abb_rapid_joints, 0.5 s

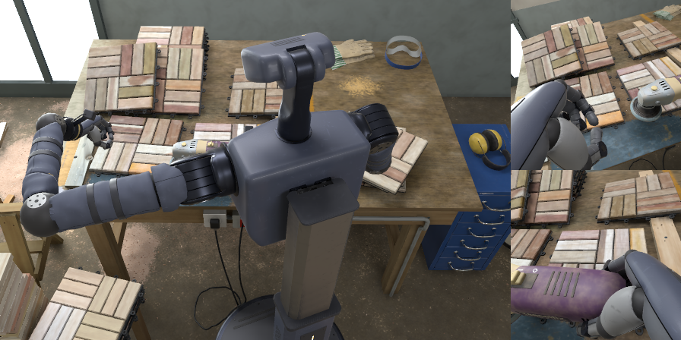R joints 21 28 -66 119 -11 -74 123, 445 2 146, 28 63 -73, 84 -52 -12, 41, tips 13 10 127, 19 73 126, 2 60 128, -12 58 122, -27 61 109. L joints 41 87 -47 99 122 -54 -13, 473 382 321, -16 -44 -88, -94 34 0, 0, tips 18 -37 106, 19 -56 108, 6 -44 74, -10 -40 66, -21 -39 60. Torso joints 829. Base. Camera -650 366 1380, 62 -24 -75, -36 -93 1
T_ROB_R: MoveAbsJ [21.0,27.9,-65.8,119.3,-10.6,-73.6,122.9], vmax, fine, tool0;
T_ROB_R: g_MoveTo 41.3;
T_ROB_R: Set_thumb [12.6,10.3,126.8];
T_ROB_R: Set_index [19.3,73.0,125.9];
T_ROB_R: Set_middle [2.3,60.2,127.6];
T_ROB_R: Set_ring [-12.2,58.0,121.9];
T_ROB_R: Set_little [-27.1,60.7,109.4];
T_ROB_L: MoveAbsJ [41.3,87.1,-46.5,98.8,122.5,-53.6,-12.9], vmax, fine, tool0;
T_ROB_L: g_MoveTo 0.0;
T_ROB_L: Set_thumb [17.9,-37.4,106.2];
T_ROB_L: Set_index [18.6,-56.2,107.7];
T_ROB_L: Set_middle [6.3,-43.9,74.4];
T_ROB_L: Set_ring [-9.6,-40.1,65.9];
T_ROB_L: Set_little [-20.9,-38.9,59.5];
Set_torso [828.5];
Set_base [0.0,0.0,0.0];

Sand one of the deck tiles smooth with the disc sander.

T_ROB_R: MoveAbsJ [2.5,34.4,-67.6,133.6,-33.9,-87.2,139.2], vmax, fine, tool0;
T_ROB_R: g_MoveTo 25.9;
T_ROB_R: Set_thumb [22.9,32.2,125.8];
T_ROB_R: Set_index [20.5,53.0,121.0];
T_ROB_R: Set_middle [3.9,48.8,122.9];
T_ROB_R: Set_ring [-12.2,58.1,122.0];
T_ROB_R: Set_little [-28.0,60.6,109.4];
T_ROB_L: MoveAbsJ [41.3,87.6,-46.5,99.3,122.7,-53.4,-12.7], vmax, fine, tool0;
T_ROB_L: Set_thumb [17.7,-37.5,106.6];
T_ROB_L: Set_index [18.7,-56.2,107.4];
T_ROB_L: Set_middle [6.2,-43.8,74.7];
T_ROB_L: Set_ring [-9.7,-39.6,66.0];
T_ROB_L: Set_little [-20.7,-38.8,59.6];
Set_torso [827.7];
